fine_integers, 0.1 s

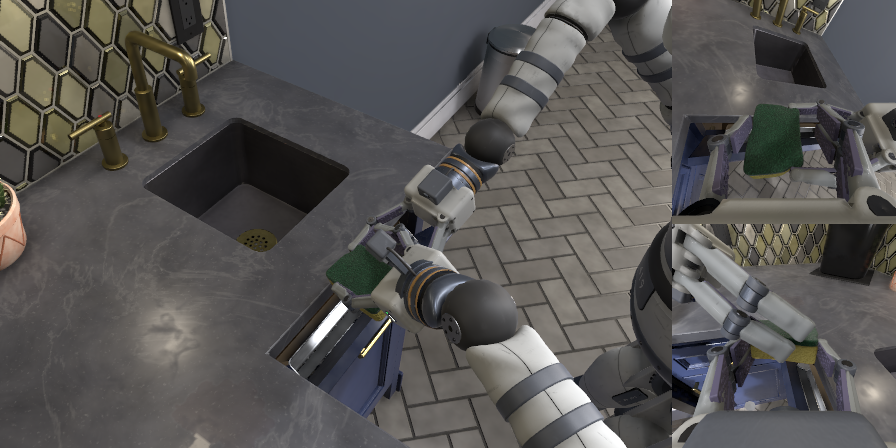R 447 166 997, 43 82 -38, 88 -47 0, 78. L 463 192 1018, 61 -57 -55, -43 -82 37, 80. Camera 352 670 1593, 21 -67 -72, -95 -31 1
44746,16623,99746,-18975,-11433,-12741,7831,46307,19230,101768,23456,-3401,10537,8034

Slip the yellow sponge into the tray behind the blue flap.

44739,16626,99745,-18982,-11433,-12744,7771,43759,21860,103968,23386,-3359,10540,8339
